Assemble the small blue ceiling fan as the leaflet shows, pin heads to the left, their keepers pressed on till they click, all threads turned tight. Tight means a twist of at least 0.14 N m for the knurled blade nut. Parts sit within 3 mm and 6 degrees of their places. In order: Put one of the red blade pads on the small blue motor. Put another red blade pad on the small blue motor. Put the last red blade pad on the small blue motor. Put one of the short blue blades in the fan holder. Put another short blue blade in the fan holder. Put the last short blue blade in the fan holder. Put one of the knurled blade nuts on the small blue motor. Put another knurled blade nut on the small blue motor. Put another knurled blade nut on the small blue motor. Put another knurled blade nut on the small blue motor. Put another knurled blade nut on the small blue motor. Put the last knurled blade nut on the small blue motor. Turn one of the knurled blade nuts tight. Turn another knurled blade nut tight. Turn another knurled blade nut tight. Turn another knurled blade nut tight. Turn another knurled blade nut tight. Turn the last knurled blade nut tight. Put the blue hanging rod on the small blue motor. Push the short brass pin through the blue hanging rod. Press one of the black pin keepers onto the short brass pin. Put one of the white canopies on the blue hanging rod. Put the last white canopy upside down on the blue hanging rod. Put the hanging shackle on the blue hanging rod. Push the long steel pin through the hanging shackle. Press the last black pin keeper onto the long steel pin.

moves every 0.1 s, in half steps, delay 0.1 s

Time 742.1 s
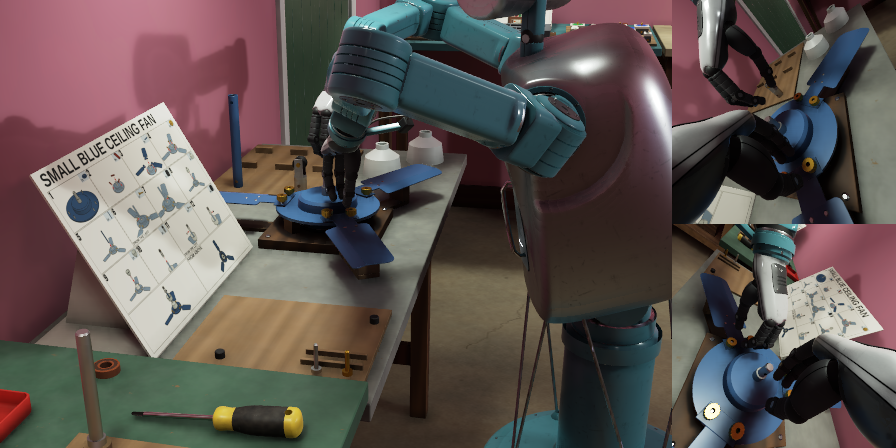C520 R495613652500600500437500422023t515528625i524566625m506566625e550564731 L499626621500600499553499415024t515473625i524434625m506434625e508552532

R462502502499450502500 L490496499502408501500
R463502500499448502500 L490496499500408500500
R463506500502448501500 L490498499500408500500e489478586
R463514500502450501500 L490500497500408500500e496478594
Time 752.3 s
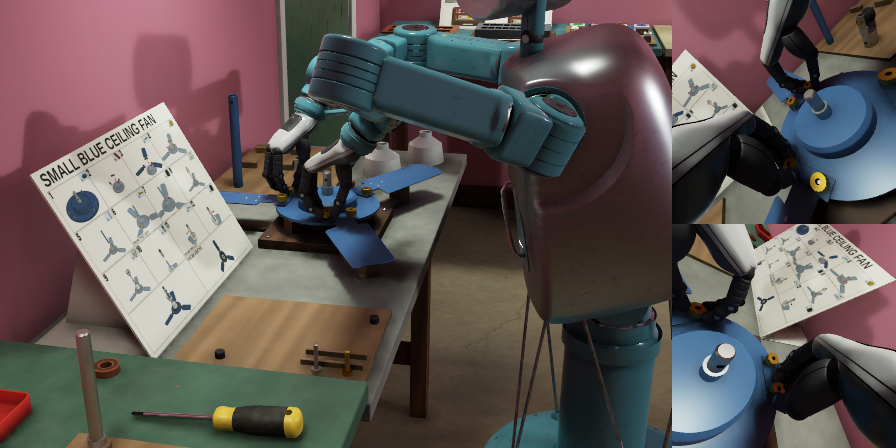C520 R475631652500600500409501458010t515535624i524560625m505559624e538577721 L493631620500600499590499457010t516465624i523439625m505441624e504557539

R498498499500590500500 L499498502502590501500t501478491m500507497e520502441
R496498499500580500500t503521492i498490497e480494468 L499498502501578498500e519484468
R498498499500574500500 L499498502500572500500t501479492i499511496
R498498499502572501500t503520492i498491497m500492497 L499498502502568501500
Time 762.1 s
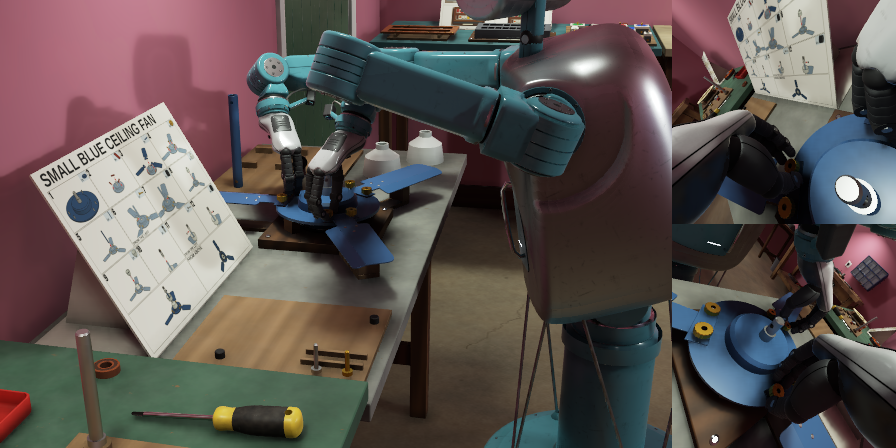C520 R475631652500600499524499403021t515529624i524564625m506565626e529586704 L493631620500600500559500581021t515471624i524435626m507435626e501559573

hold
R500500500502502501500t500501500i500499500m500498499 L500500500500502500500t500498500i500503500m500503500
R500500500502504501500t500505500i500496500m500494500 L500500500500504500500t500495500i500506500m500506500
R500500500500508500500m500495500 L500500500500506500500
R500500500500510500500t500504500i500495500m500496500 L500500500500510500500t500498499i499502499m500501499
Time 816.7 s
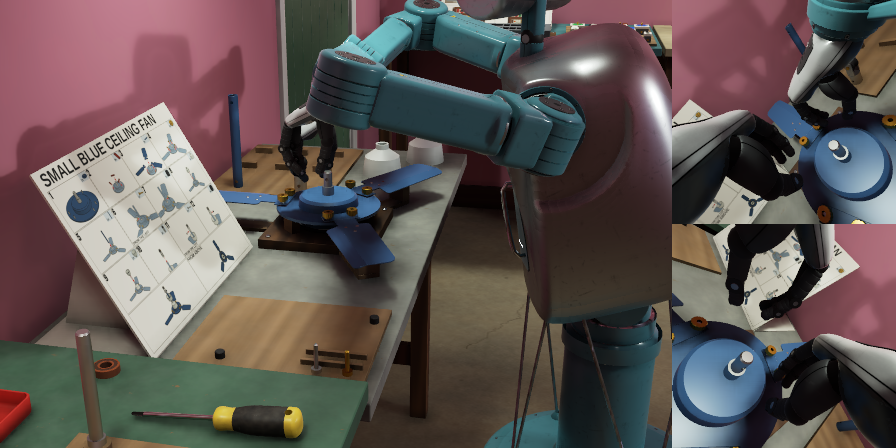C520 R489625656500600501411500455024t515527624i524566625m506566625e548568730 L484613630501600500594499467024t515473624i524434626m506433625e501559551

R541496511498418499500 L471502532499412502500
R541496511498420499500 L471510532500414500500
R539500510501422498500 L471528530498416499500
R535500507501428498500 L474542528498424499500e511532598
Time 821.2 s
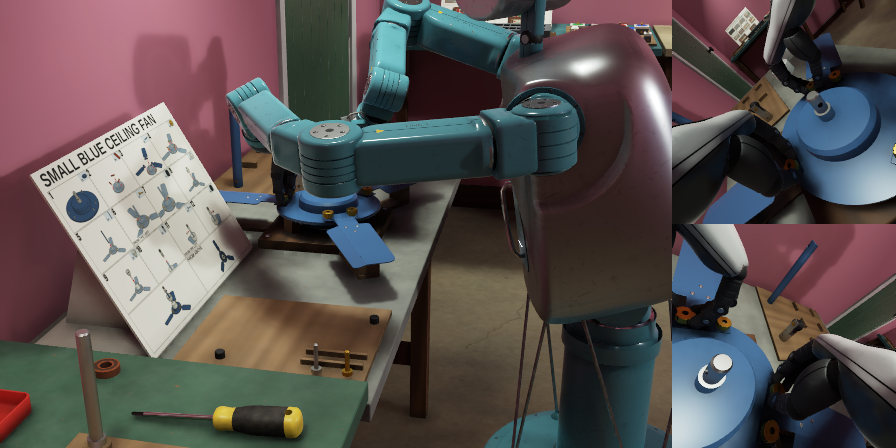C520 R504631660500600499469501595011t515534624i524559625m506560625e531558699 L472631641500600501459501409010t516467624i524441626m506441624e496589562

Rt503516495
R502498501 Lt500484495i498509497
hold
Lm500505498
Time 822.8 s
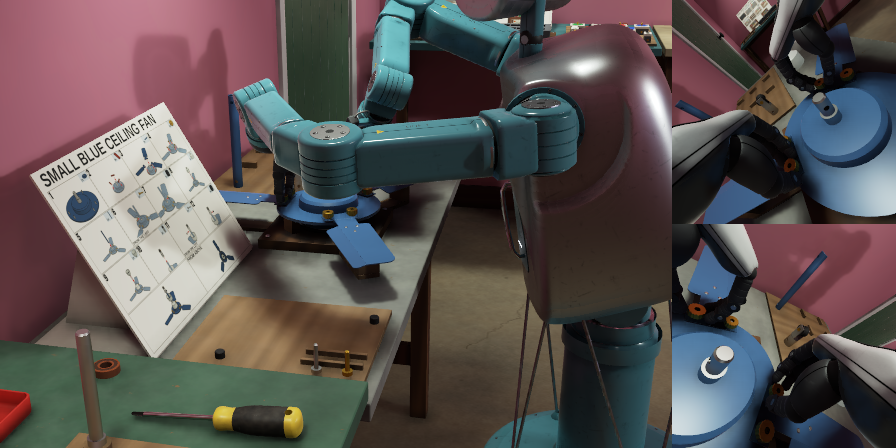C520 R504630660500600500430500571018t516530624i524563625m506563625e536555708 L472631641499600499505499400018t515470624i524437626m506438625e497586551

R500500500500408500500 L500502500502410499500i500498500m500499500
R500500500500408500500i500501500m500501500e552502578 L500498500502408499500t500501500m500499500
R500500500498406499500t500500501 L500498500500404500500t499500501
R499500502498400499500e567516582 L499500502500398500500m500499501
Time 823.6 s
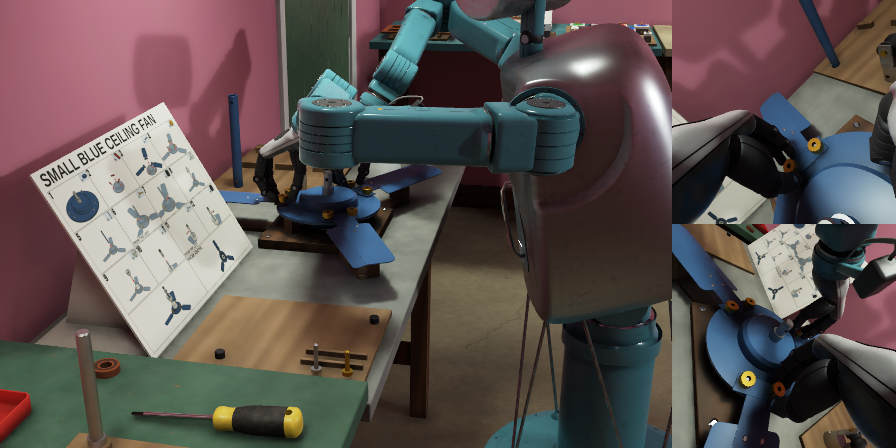C520 R505630660501600501420501440019t515530624i524564625m506564625e557556733 L472630641500600501599500490020t515471625i524435626m506436626e496580562

R498498501498434499500 L499502502496430501500
R498500501500436500500e498542516 L501502502498434499500
R498500499499436502500e492574521 L500502500500436500500e511500559
R500500500500426500500e482594514 L500502500498428499500e519476567
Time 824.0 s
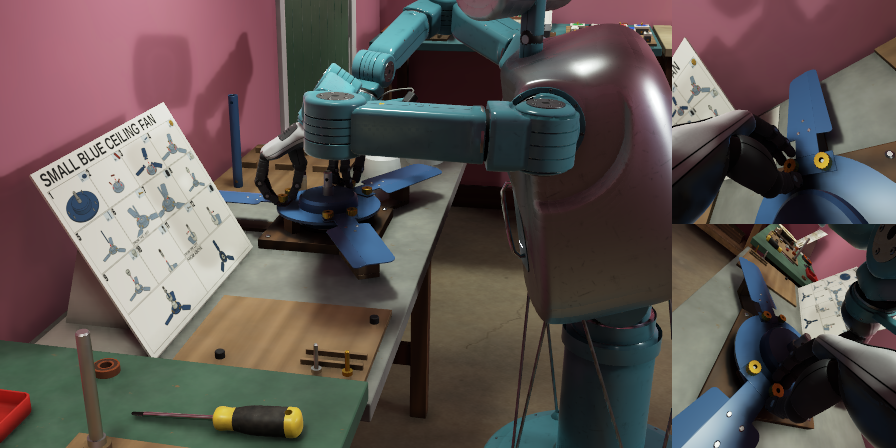C520 R504630660500600500451500413020t515529624i524564625m506564625e557564736 L472631641500600501595500533020t515471625i524435626m506436626e498580576

R499500502500414500500 L502498501498416499500e527466578
R502500501498426499500 L502498501500430500500
R501500498498462499500 L500500500500464500500
hold
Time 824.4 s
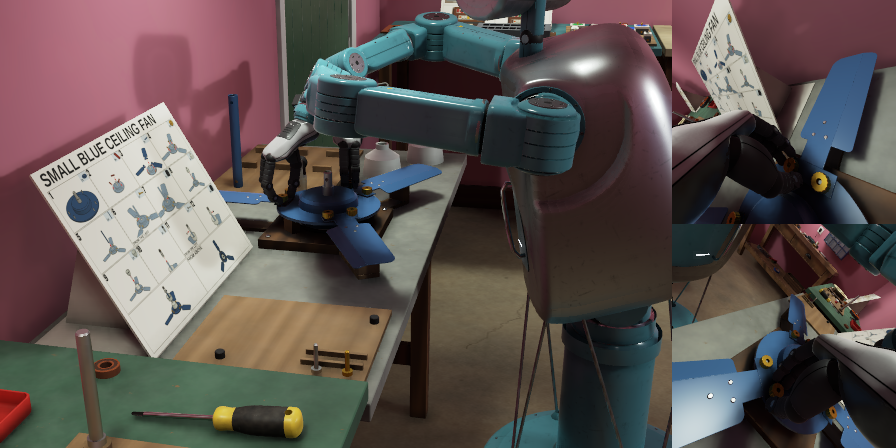C520 R504630660500600500496500400020t515529624i524564625m506564625e551575735 L472631641500600500570500571020t515471625i524435626m506436626e502577588

hold
hold
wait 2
R498502499
hold
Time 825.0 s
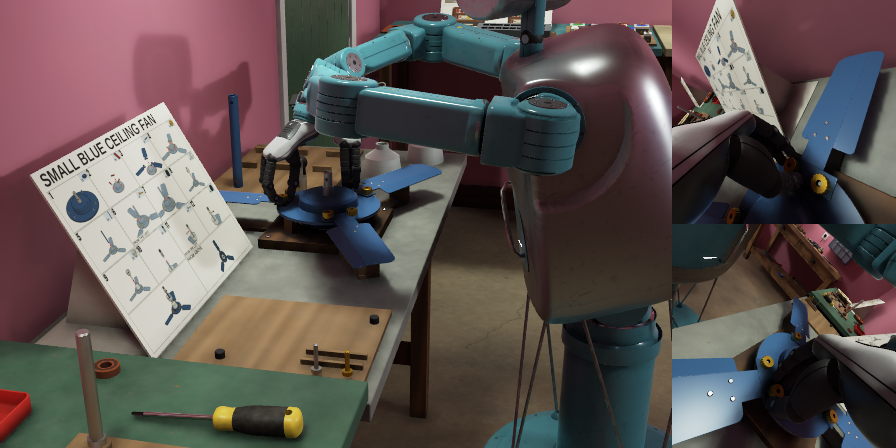C520 R504630660500600500496500400020t515529624i524564625m506564625e551575735 L473631641500600500570500572020t515471625i524435626m506436626e502577588

hold
hold
R500500500500502500500t500505500i499496500m500496500 L500500500500502500500t500494500i500506500m500505500
R500502500500504500500 L498500499500504500500
R500500500500506500500t500503500i500496500m500496500 L498500499500506500500t500496499i499503499m500502499
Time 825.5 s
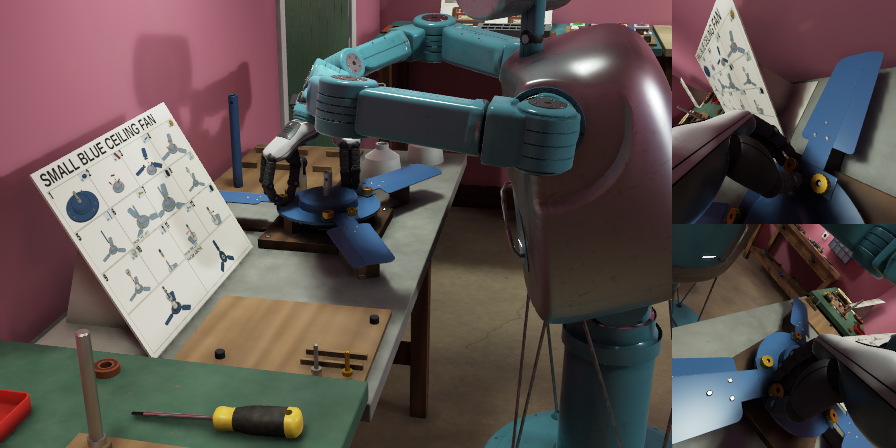C520 R504630660500600500494500400016t515531625i524561625m506561625e551575735 L473631641500600500571500570014t515468625i524439626m506439626e502577588

R500500500500510500500t501504499i500501500m501500500 L500500500500510500500t501488496i499505498m500505497
R500500500500518500500t502514495i499496498m500497498 L500500500500516500500t502480493i498508497m500508496e496490484
R500500500500526500500t503523492i498491497m500492496 L500498500499526502500e495474480
R501500498500546500500t503526490i498489496m499489495 L498498499499546502500t502481493i498509497m499509496e491466463
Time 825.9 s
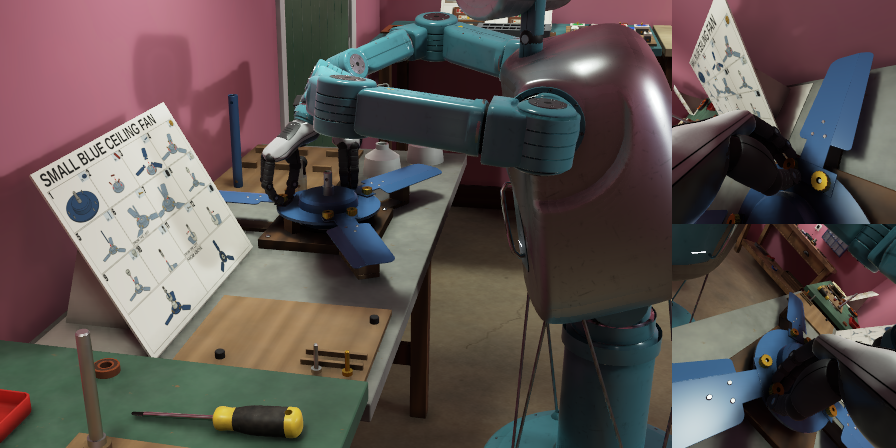C520 R504631660500600500485500401012t515533624i524561625m506560624e553574736 L473631641500600500577500563011t515466624i524440625m506440625e501574585

R501500498502564501500t504526490i498488496m499489495 L498498499500564500500
R501498498499572502500i498487495e520450501 L498498499501572498500t502482493i499508497
R501500498500572500500 L498498499500574500500t501483494m500507497
R501500498500572500500t504524490i498488496m500491496e502488499 L498498499502572501500
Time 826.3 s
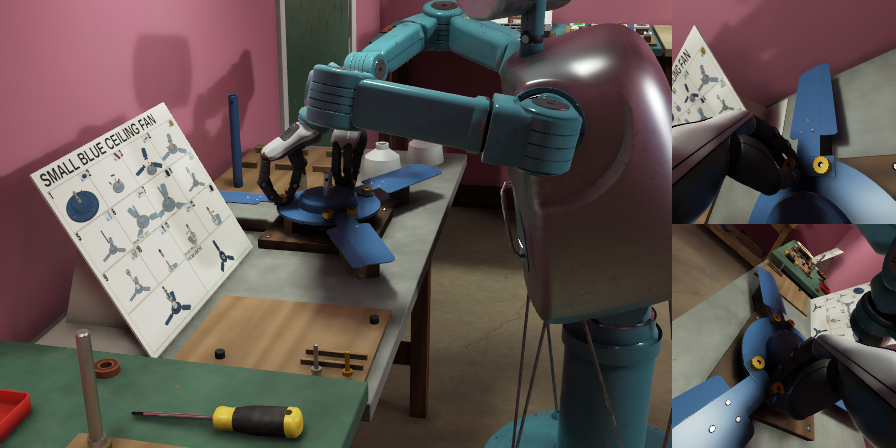C520 R504631660500600501442501418010t514534624i524560625m506559624e558565737 L473631641500600499597500522010t515466624i524440625m505440624e498571573

R501500498500574500500t504523491i498489496m500492496 L498498499502574501500
R501500498499582502500 L498498499500582500500
R499500498499590502500t504520493i498490497m500492497 L498498499501590498500
R499498498499596502500t504519493 L498498501501594498500
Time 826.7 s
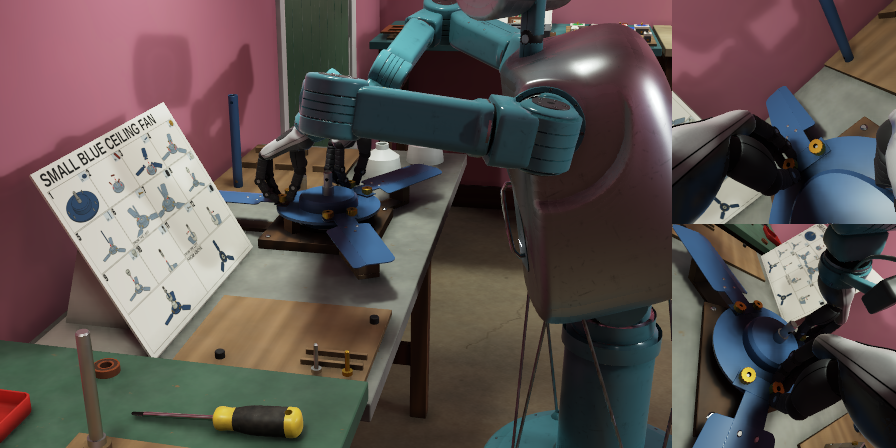C520 R504631660501600500404501471010t514534624i523560625m506559624e553566734 L473631641500600499590499457010t515466624i524441625m506440625e497572558

R497498497500598500500i499491497m500493497e435486435 L498498501502596501500e501512440
R497500497502594501500t504518494 L500498500502594501500
R498500499502588501500t504518494i499492497e440486422 L499498502502588501500
R498500499502586501500t504517494m499494497 L499498502502584499500
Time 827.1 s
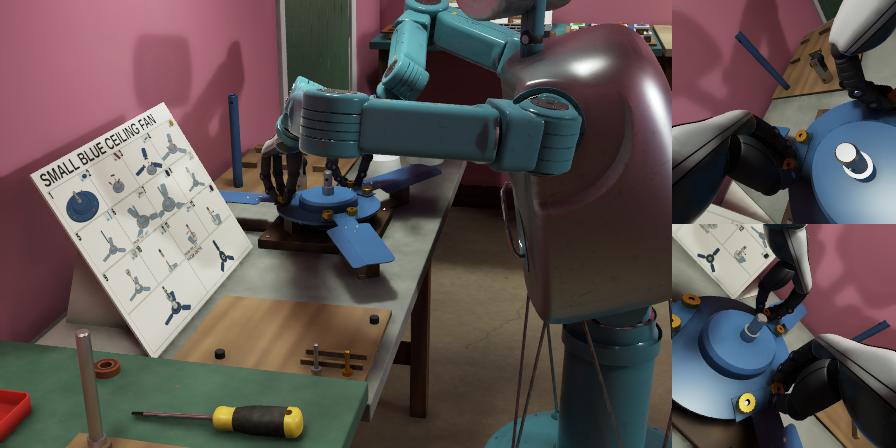C520 R504631660501600500405501530011t514533624i524559625m506559624e541563720 L473631641500600499550499414010t514466624i524441625m506440625e497575549

R498498499502586501500i498493498 L499496502502584499500
R498500499502586501500e462484426 L499498504500586500500e496564532
R498500499502590501500t504518494e475452417 L499498502500592500500
R498498499502600501500t505519494i499491497e478464420 L499498502500600500500t502483494i498506498m500506498
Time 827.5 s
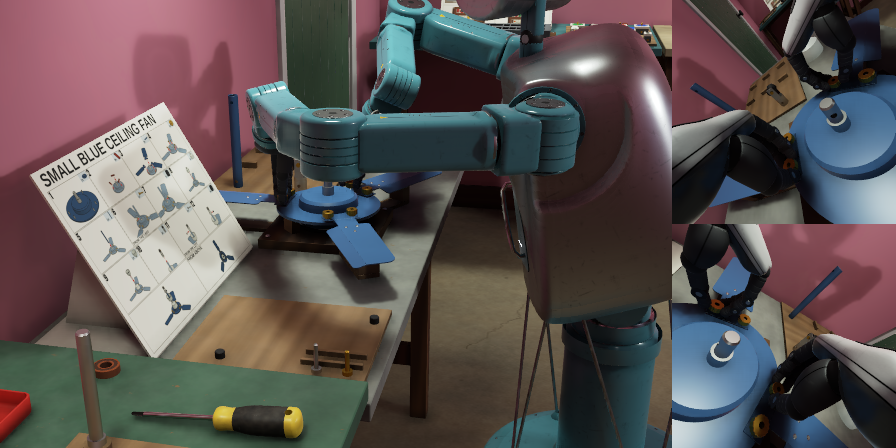C520 R504631660500600500441501580011t514533624i523560625m506559624e533559705 L472631641500600499490499400010t515466624i524441625m506440625e496586555

R498498499502584501500 L501498502502584501500
R498498501500542500500 L503498503502544501500
R498498501500512500500 Lt501484495
hold
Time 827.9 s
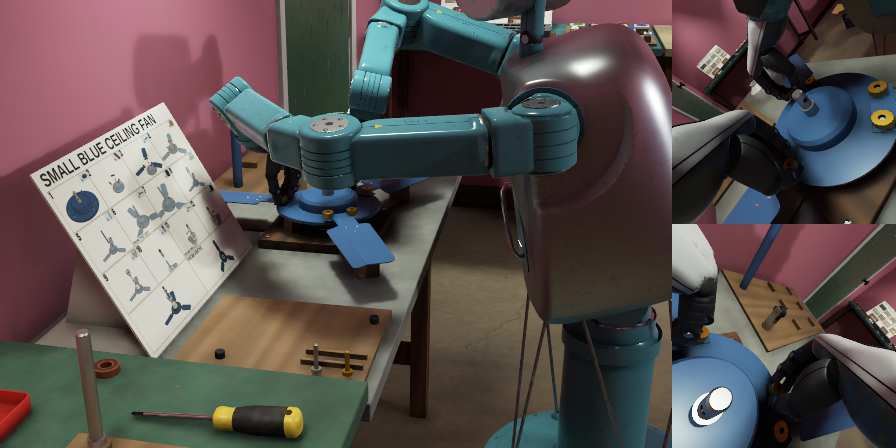C520 R504631660500600499483501599011t514534624i524560625m506559624e531559698 L472631641500600501447501415011t515466624i523440625m506441625e496588564

Rt504517494i498492497m500494498 Lt501485495
R498500501500498500500t502509498i499496499m500497499 L501498502498498499500t500492498i500503499m500503499
R498500501500496500500t500501500i501500500m500499500 L501498502498496499500t500499500i500499500m500499500
R498500501500488500500t500499500i500501500m500501500 L501498502498488499500t500501500
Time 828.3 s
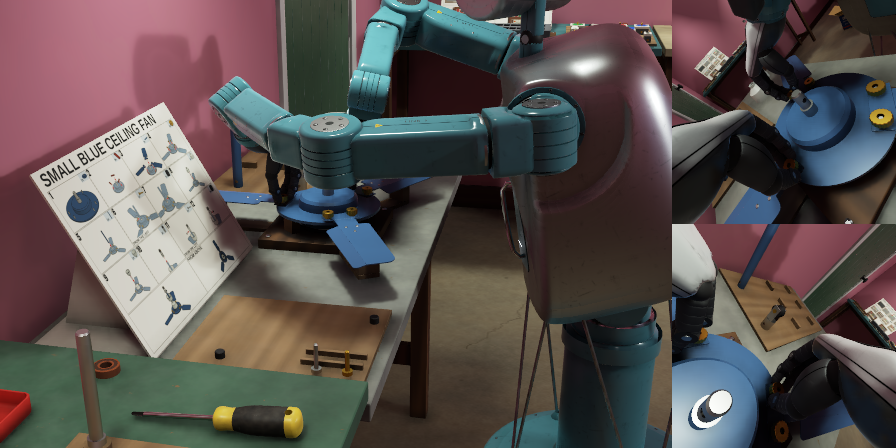C520 R504631660500600500483500598012t514533624i524560625m506559624e531559698 L472631641500600501447501415012t515467625i524440625m506440625e496588564

R498500499500478500500t500499500i500502500m500502500 L502500501498478499500t500501500i500498500m500498500
R500500500500456500500t500499500i500503500m500503500e511488520 L500500500498456501500t500501499i500497500m500497500
R500500500500426500500t501498500 L500500500498426501500i500497500m500497500
R502500501502408499500e529484555 L502500499500408500500t501501499i500499500
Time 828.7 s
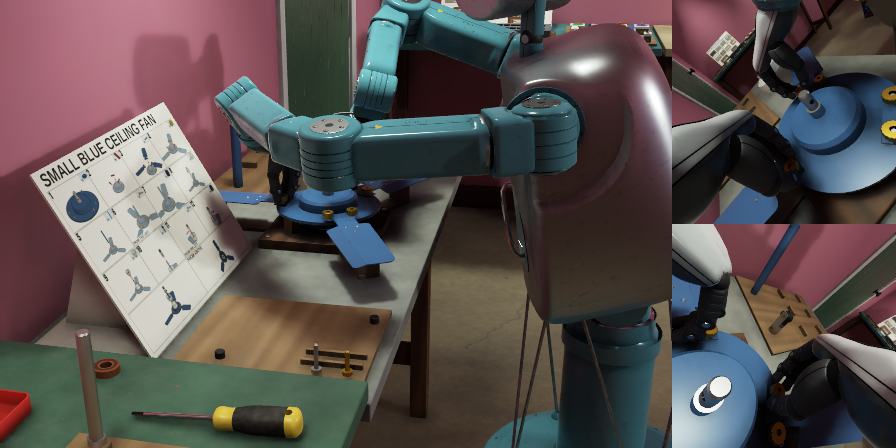C520 R504631660500600499458500591017t514531625i524563625m506562625e533557703 L472631642500600499470499405017t515470625i524437625m506438625e496586556

R501500502502408501500 L502502499502408501500
R500500500500412500500e540492569 L500500500502412499500
R500500500498412499500 L502498501501412498500e501476490
R500500500500412500500i499501500m501501500 L500500500501410498500i500499500m500499500
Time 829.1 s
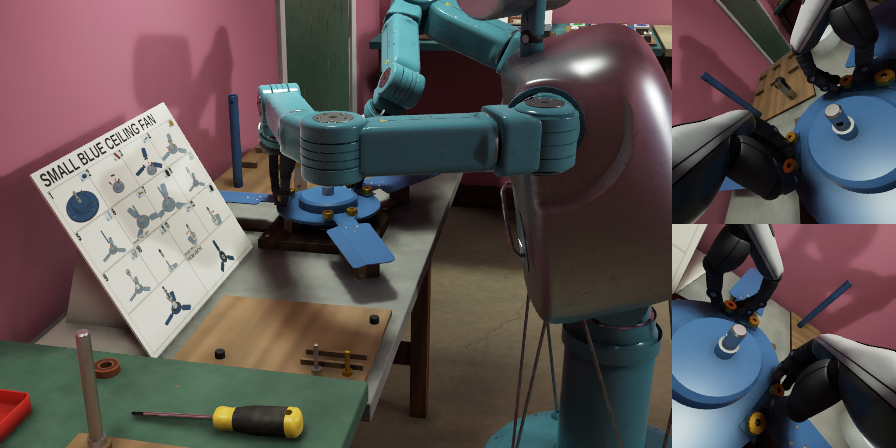C520 R504631660500600500411500545019t514529625i525564625m506563625e541555717 L472631641500600500536500407019t516471624i524437625m506436625e497580548

R502498501500408500500e559512580 L499500502500404500500
R502500501499400498500t501500500 L499500502500398500500m501499500
R499500502498402499500m500501501e558510561 L499500502499400502500
R499500502498414499500e545492533 L500498500499412502500e500494546
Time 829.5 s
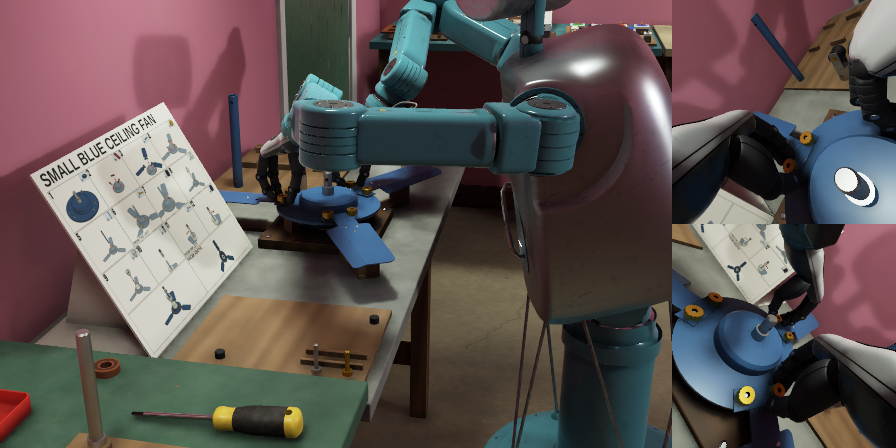C520 R504631660501600501403501476020t515529625i524565625m506564625e554558732 L473631641501600500588499452020t516471624i524436625m506435625e496578558

R499500502498424499500 L498498499500424500500
R498500501498430499500 L498502499498428499500e505498566
R496500501500434500500e501518511 L499502502498432499500
R496498499499436502500e497556520 L502500501500436500500
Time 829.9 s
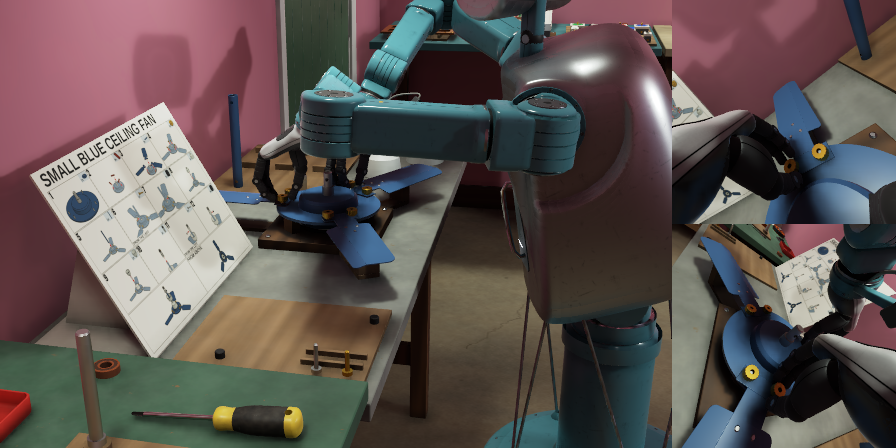C520 R504631660501600500430501428020t515529625i524565625m506565626e557558734 L472631641500600500600500507020t516471624i524436625m507435625e497577571

R498500499500434500500e489584520 L502500501500434500500e513500561
R499500502500422500500e477598508 L500502500498422499500e520492572
R500502500500414500500m500501500 L500500500498414499500
R502502499498436499500 L500498500500440500500
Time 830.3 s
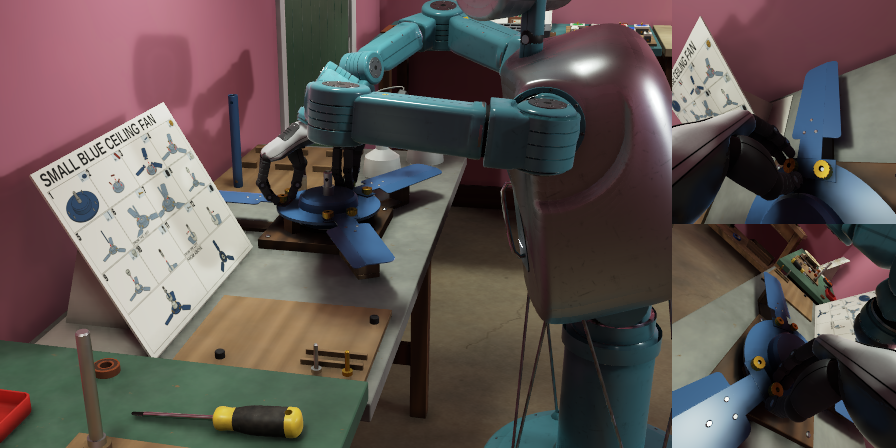C520 R504630660500600500476500403020t515529625i524565625m506563625e553575736 L472631641500600500582500557020t516471624i524436625m507435625e501577585

R503500497500472500500m500502500 L502502499500476500500
R501500498
hold
L499500502
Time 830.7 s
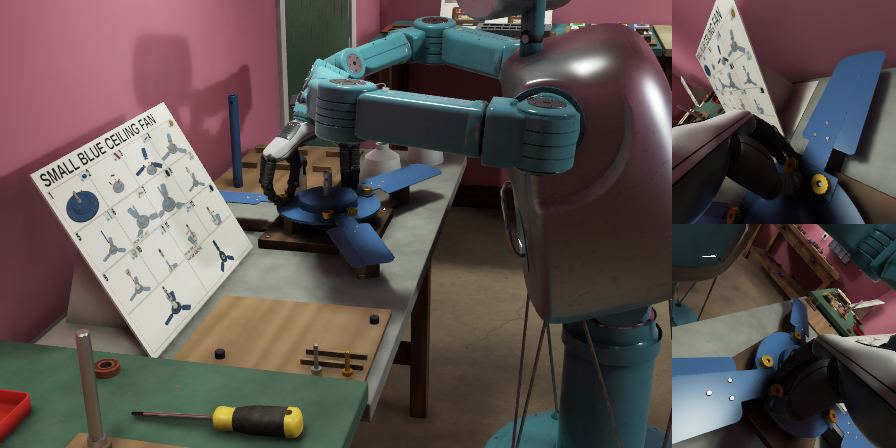C520 R504630660500600500496500400021t515529625i524565625m506565625e551577735 L473631641500600500570500572020t516471624i524436625m507435625e502578588

hold
Rt500506500i500496500m500496500 Lt499497500i500503500m500504500
R500502500500502500500i500495500 L500500500500502500500i500504500m500505500
R500502500500504500500t500501499i500495500m500495500 L500500500500504500500m500505500
R500500500500508500500t500504499i500500499m500500499 L498500499500508500500t500500501i500499500m499500500
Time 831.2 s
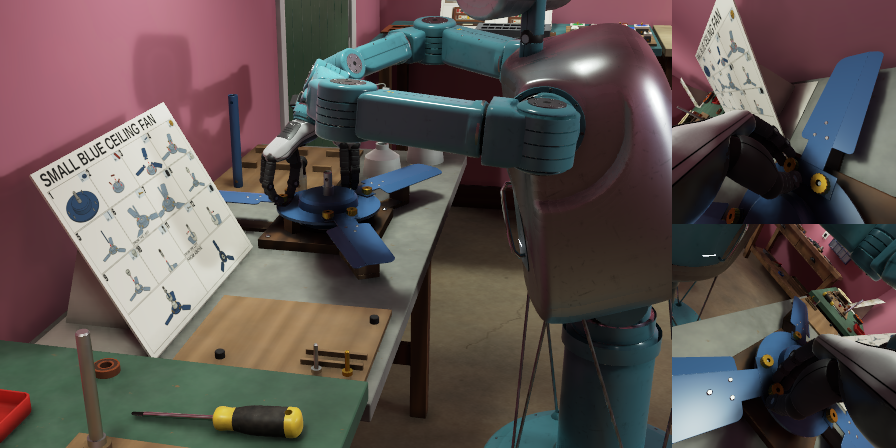C520 R504631660500600500495500400015t515531625i524561625m506561625e552577735 L473631641500600500571500571015t515469624i524438625m507439625e502578588

R500500500500512500500t500510497i500498499m500498499 L500500500500512500500t501493498i499503499m499503498e496488491
R500500500500520500500t501518495i499495498m500495498 L500500500500520500500t502482494i499508497m499508496e495476486
R500500500500534500500t503524491i498490497m499491496 L500500500500534500500t502482493i499509497m500509496e493472471
R499500498500554500500t503525490i498489496m499489495 L498498499500554500500i499510497
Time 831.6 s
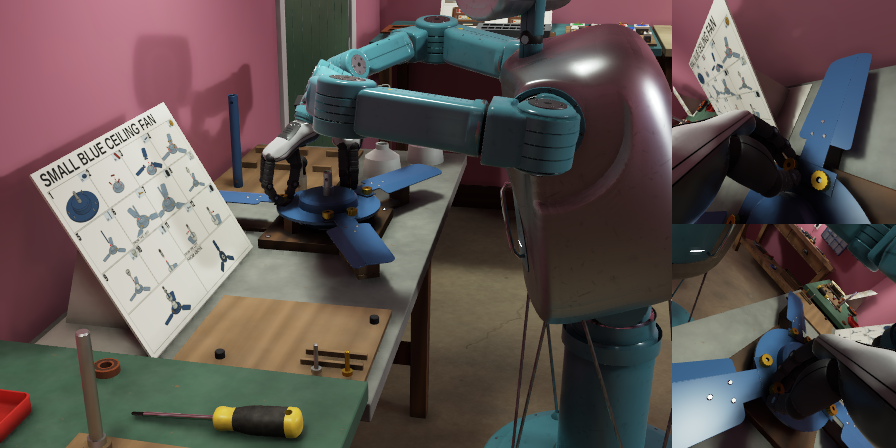C520 R504631660500600500483500402011t515534624i524560625m506560625e554575737 L473631642500600500579500562012t515466623i524439625m506440624e501574584

R499498498500572500500 L498498499500570500500
R499498498500578500500t503523491m500492496e519454505 L498498499500576500500t501483494i498510497m500508497
R499500498500576500500t503522492m500493497e506478500 L498498499502576501500t501480492i498510496m500509496
R499500498500574500500t503520492i498491497e496516501 L500498500502576501500t501477491i498512496m499510496
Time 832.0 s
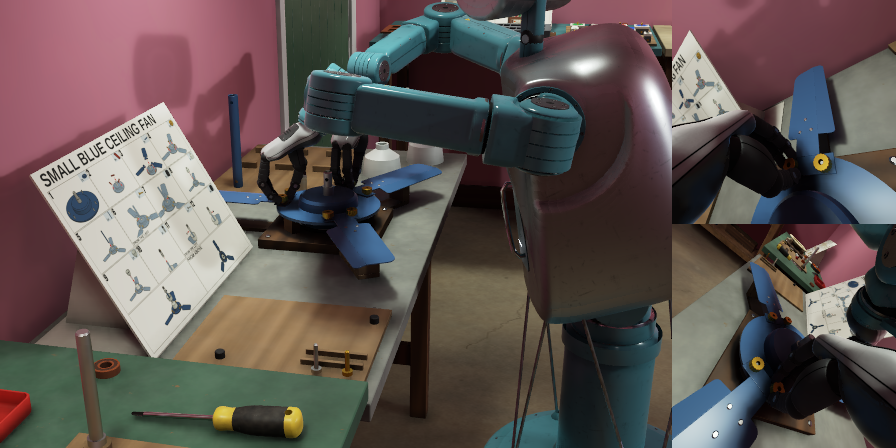C520 R504631660501600501432501427010t514535624i524559625m505559624e558568738 L473631641500600500600500508010t516466623i524440625m506442624e498572571

R499500498499582502500t504520493i498492497m500494497e483534495 L499498502501582498500t501476491
R498498499499594502500t504519493 L499498502501592498500
R496498499499600502500t504518494m500494498 L498500499500598500500t501478491i497510496
R496498499499602502500 L498500499502600501500t500480492i497509496m501509496
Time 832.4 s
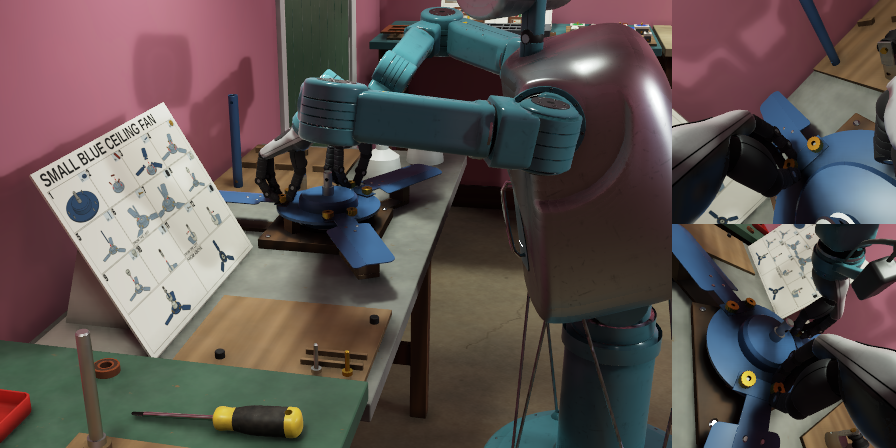C520 R504631660501600500403501475010t514535624i523560625m506560624e551573734 L473631641500600499588500453009t516465623i525441625m505442625e497574555

R496498499501598502500e428486427 L499498502501596498500t499483494i498508497m501507497
R496498499502590501500t504518494i499492498e436478423 L499498502501588498500t499484494
R498498501502586501500 L499498502502584501500t499485494i498508497m500506497
R498498501502586501500e454474426 L499498502502584501500i498507498
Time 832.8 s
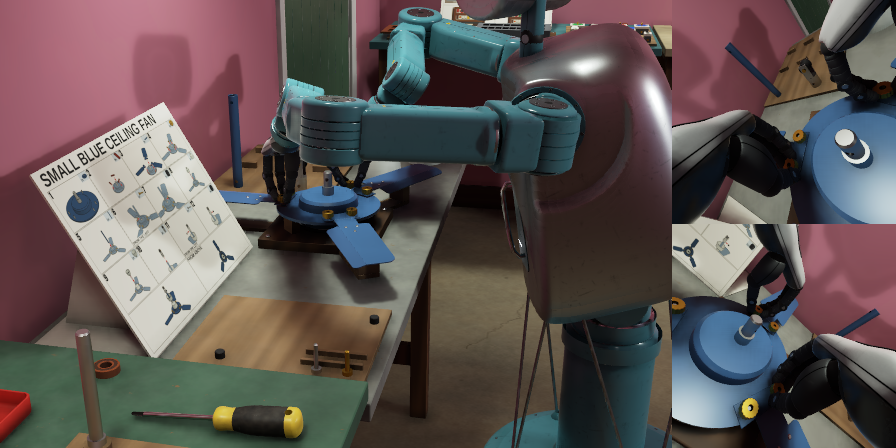C520 R504631660501600499409501542010t514534624i524559625m505559624e538570719 L472631641500600499539499408010t516466624i524441625m506441625e497578548

R498500501502586501500t504516495i498494498m500495498e464444416 L499498502500586500500t499485495e495550528
R498500501502590501500t504514495m500496498e473432414 L499498502500590500500t499482494i498508497m500507497e496558553
R498498501502598499500t504514496i499495498e477458422 L499500502500598500500
R498498501502588499500t504513496e483476438 L501500502500588500500
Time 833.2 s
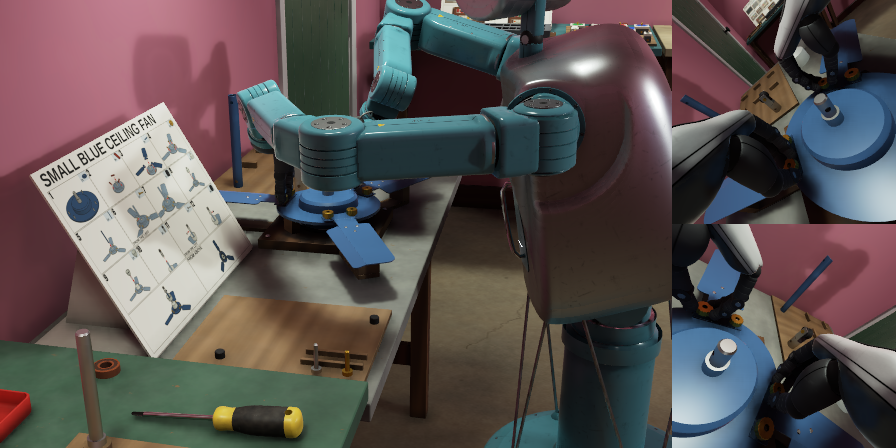C520 R504631660500600499461501592011t515534624i523560625m505560624e532560702 L472631641500600500467500406010t516466624i523440625m506442625e496588558

R499500502502552501500t504514496i499494498 L503498503500552500500
R499498502e499490487
Re502490494
Lt498483493m500506497
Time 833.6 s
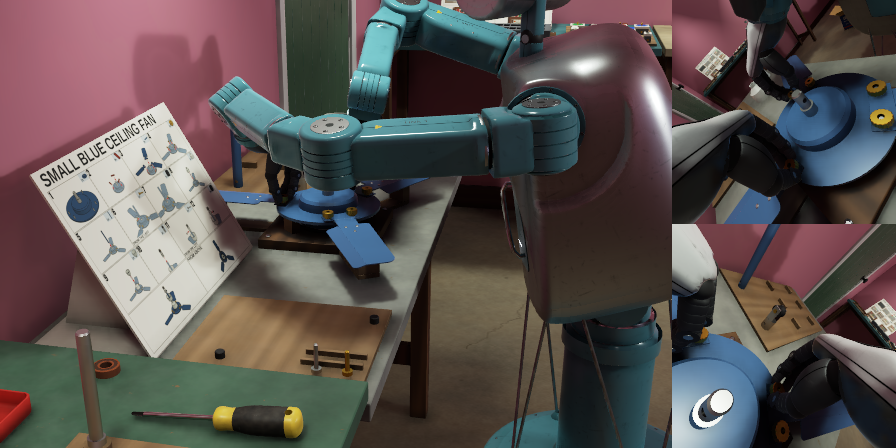C520 R504631660500600500483500599011t515534624i524560625m505560624e531558697 L472631641500600501447501415010t516466624i523441625m506442625e497588565

hold
Rt502509498i499496499m500498499 Lt499490497i499505499m500503499
R499500502500496500500t500502500i500499500m500499500 L501498502498496499500t500498500i500501500m500501500
R499500502500490500500t500499500i500501500m500501500 L501500502498490499500t500501500i500499500m500499500
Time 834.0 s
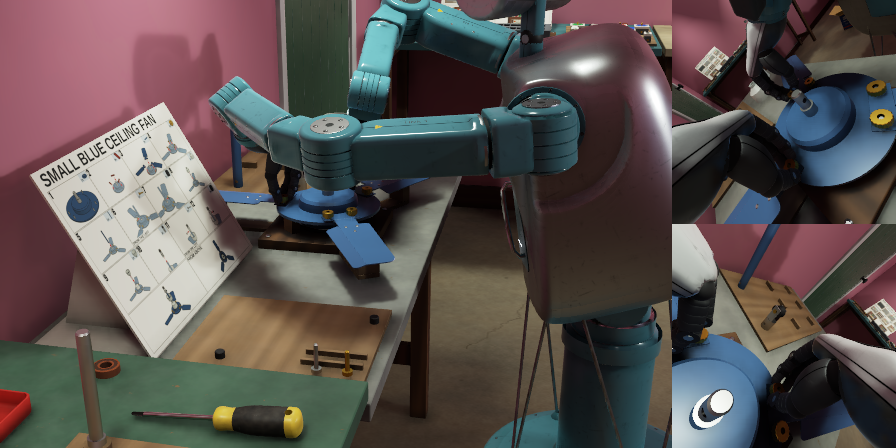C520 R504631660500600500482500598012t514533625i524560625m505560625e531557697 L472631641500600501448501415012t516468624i523440625m506442625e497588565

R499500502501480498500t500499500i500502500m500502500 L502500501498482501500t500501500i500498500m500498500
R498500501501462498500t500499500i500502500m500503500 L500502500498462501500i500497500m500497500
R500500500500432500500t500498499i500503500m500503500 L500502500498430499500t500500499
R500500500500410500500i500502500 L501500498500410500500
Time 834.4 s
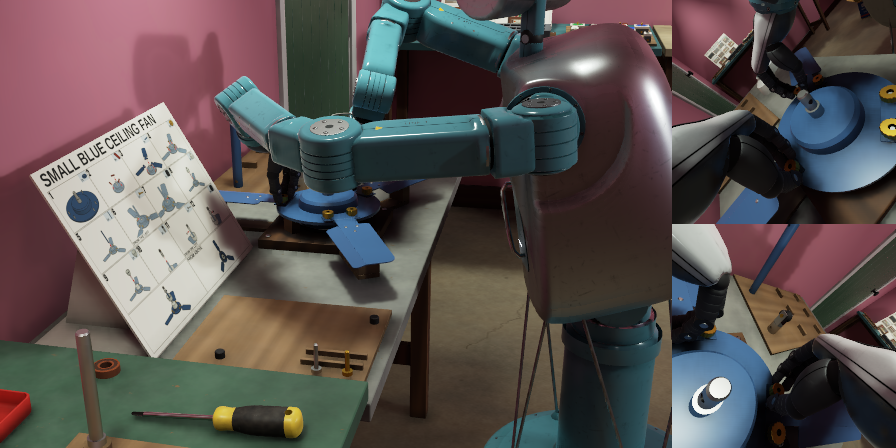C520 R504631660500600500461500592017t514530625i524562625m505562625e533556702 L472631642500600500467500405016t516470624i524438625m506439625e496588557

R502500501500406500500t500499499i500501500m500499500e534488565 L502498499500408500500
R502500501500410500500m500499500 L502500501501412498500i500501500
R499500502500412500500t500499500m501500500e545498572 L502502501502410499500m500499500
R500500500498410499500i500501500m501501500 L500500500502408501500m500498500
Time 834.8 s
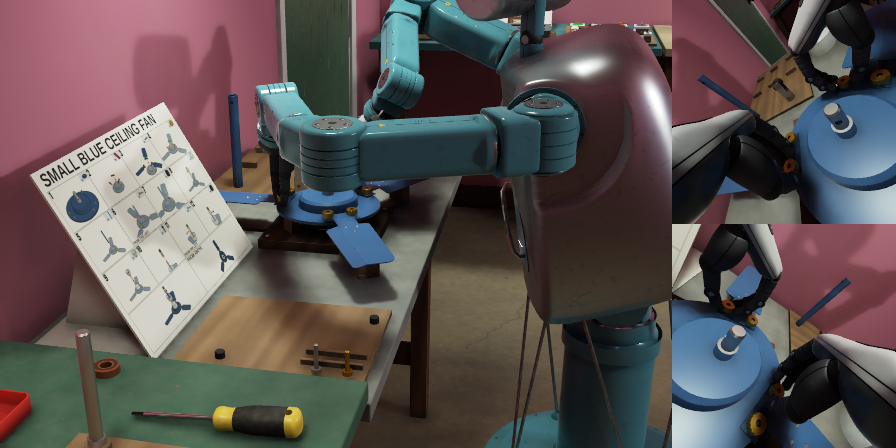C520 R504631660500600501412500547019t514529624i524563625m505562625e541555716 L472631641500600499533499406017t516470623i524438625m506438625e497582548

R502500501498406499500m500502500e560510578 L500498500500404500500
R499500502500398500500 L499500502501396498500t500500501i500499500
R499500502500400500500 L498498501500398500500
R499500502498414499500t501500500m500500501e546496537 L499500502499412502500t499501501e498498545
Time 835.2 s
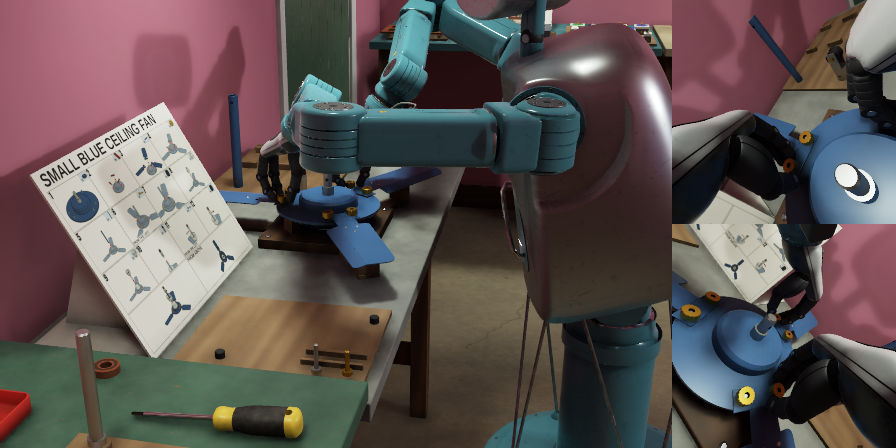C520 R504631660500600501403500477021t515529624i524564625m506564625e553558731 L473631641501600500587500451018t516470624i524438625m506437625e496579557

R499500502498424499500 L500500500500422500500i500499500m500499500
R498498499498430499500 L501500498498428499500i500499500
R498500501498436499500e503518511 L500502500498432499500i500499500
R496500501500438500500e495552517 L500502500498436499500
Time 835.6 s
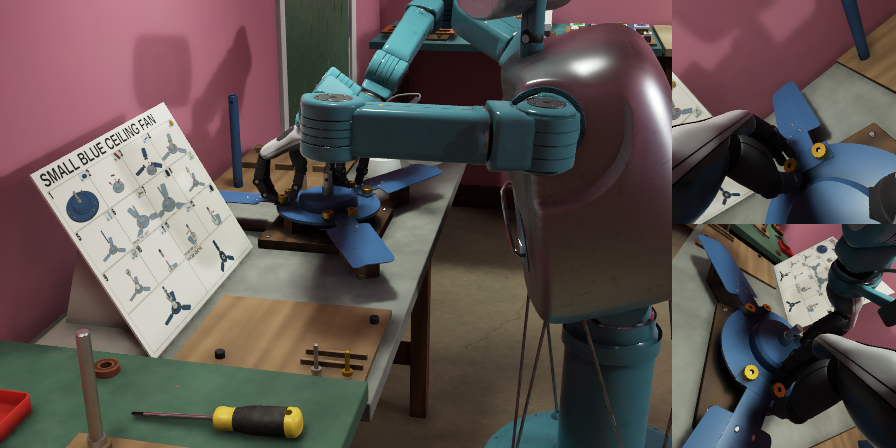C520 R504631660500600500429500429021t515529624i524564625m506564626e557557734 L472631641500600500600500505020t515471625i524436625m506436625e497579570

R498500499500436500500e490576520 L502500501498436499500e513494561
R500502500500426500500e480594511 L499502502498428499500e519472569
R502500501500414500500m501502500e469590494 L499498502500416500500e525474577
R502502499500430500500 L500498500500432500500
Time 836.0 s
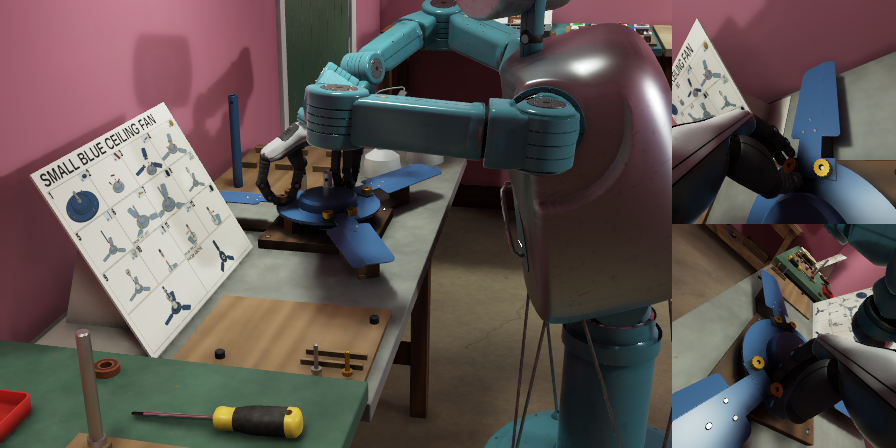C520 R504631660500600500472500404020t515529624i524564625m506563625e554575736 L472631641500600500584500554020t515471625i524436625m506436625e501576585

R501502498498464499500m501503500 L500500500500468500500
hold
Rm500503501
Lt500498500
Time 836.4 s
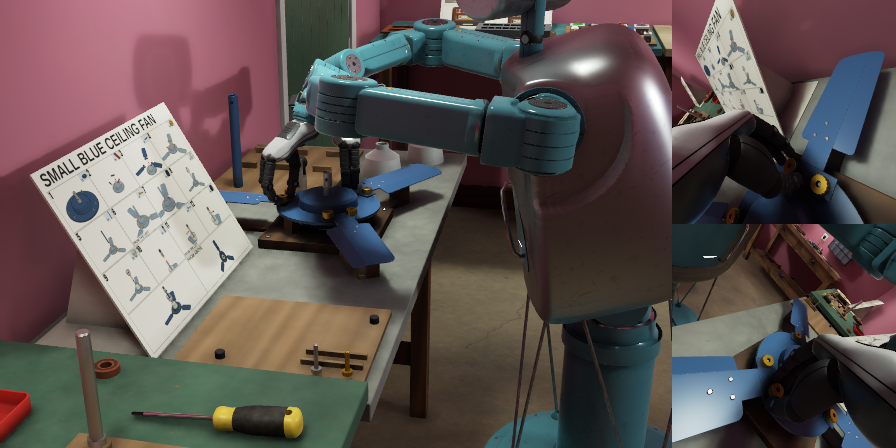C520 R504631660500600499496499400021t515529624i524564625m507565625e551578735 L472631641500600500570500572020t515471625i524436625m506436625e502577588

R500500500502502501500t500504500i500496500m500496500 Lt500494500i500504500m501504500
R500500500502504501500 L500500500500504500500
R500502500502506501500t500504500i500495500m500495500 L501500498500506500500i500504500m500505500
R500500500500508500500t500501500i500499500m499500500 L501500498500508500500t500494498i500501499m500502499
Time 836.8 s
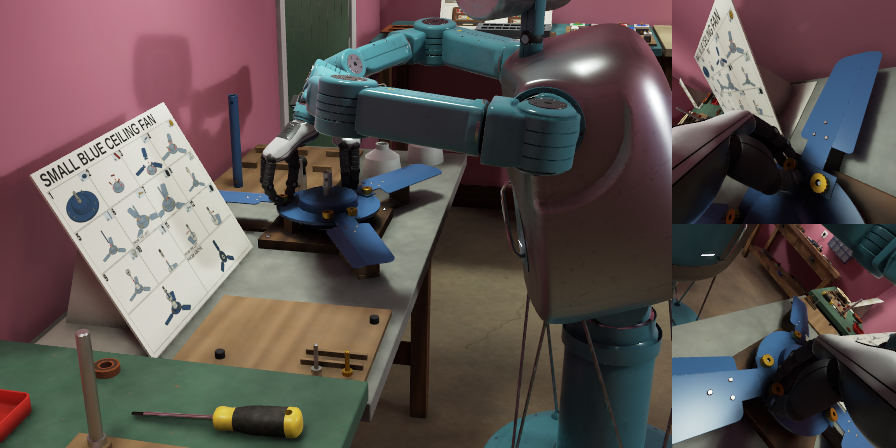C520 R504631660500600500494500400015t515531624i524561625m507561625e552577735 L473631641500600500571500570014t515468625i524439625m507439626e502577588

R500500500500514500500t501511496i499495498m499496498 L500500500500514500500t501485495i499505498m499505497
R500500500500522500500t502522492i498491496m499492496 L500500500500522500500t502479492i498509497m499508496e495484486
R501500498500540500500t503525490i498488495m500490495 L498498499500540500500t501481493e493466471
R499500498500562500500t504524490i498488495e526458513 L498498499500560500500t501480492i498509497m500509496
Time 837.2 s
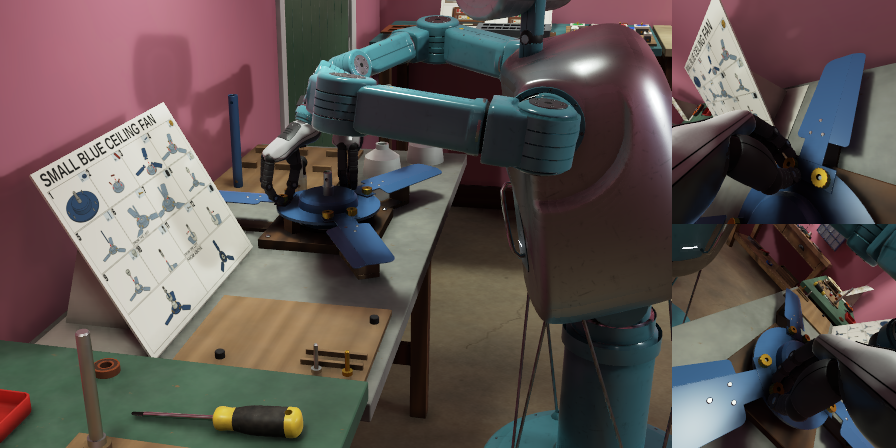C520 R504631660500600500476500403011t515534623i524560625m506559624e554575737 L473631642500600500583500556011t516465624i523439625m506440625e501573584

R501500498500574500500t504525490i498487496m500490496 L499498498500574500500
R501500498500576500500 L499498498500578500500
R501500498500574500500e504492501 L498498499502576501500
R501500498500576500500t504524491i497488496m499491496e492528500 L498498499502576501500
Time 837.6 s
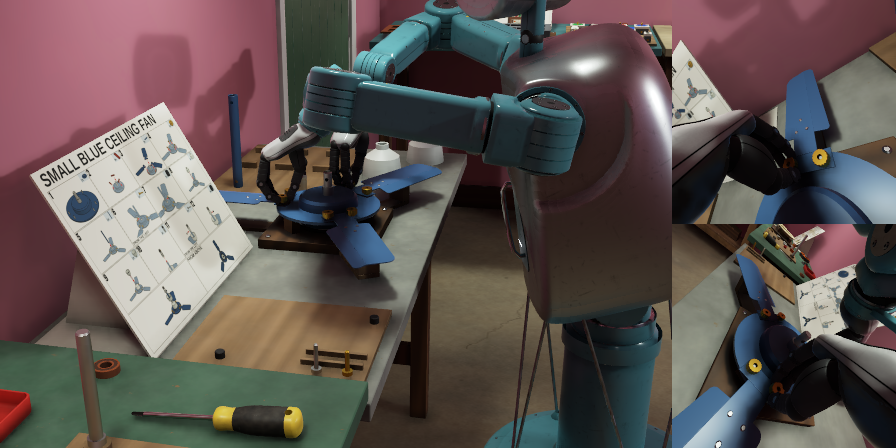C520 R504631660500600501429501429010t514534624i524559625m507559624e558568738 L473631641500600500600500504011t516465624i523439625m506440625e498571570

R501500498500586500500t504521492i497490496m499492496e475536491 L498498499500586500500
R499500498500598500500t504519493i498491496m499493497 L498498501500596500500
R498500499500602500500t504517494m499494497 L498498501502600499500
R498500499499600502500t504516494i498492497e433488434 L498498501502600499500
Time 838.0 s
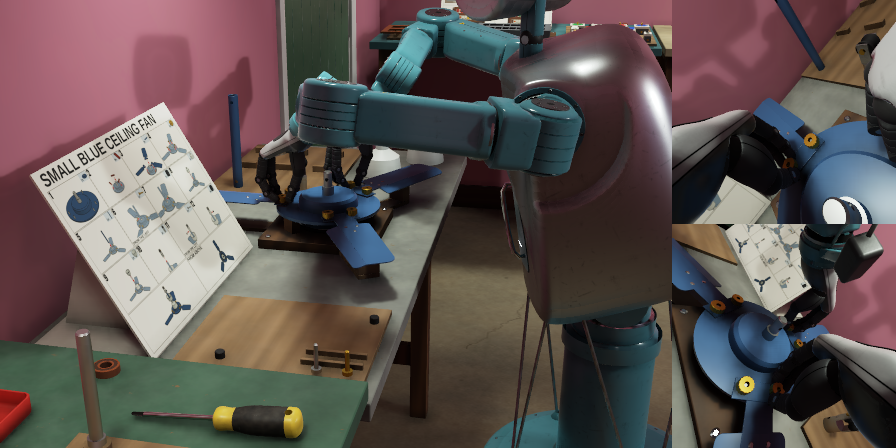C520 R504631660501600500401501490010t515534624i524559625m506558624e550572733 L473631641500600499581499441011t515465624i523440625m506440624e497573554

R498500499499594502500t503517494e435478427 L498498501502594501500
R498498499502588501500t503519493i498491497 L499498502502588501500
R498498499502584499500t503521492i498489496m500493497e446488424 L499498502502584501500
R498500499502584499500t503522492e455464420 L499498504502584499500e496546514
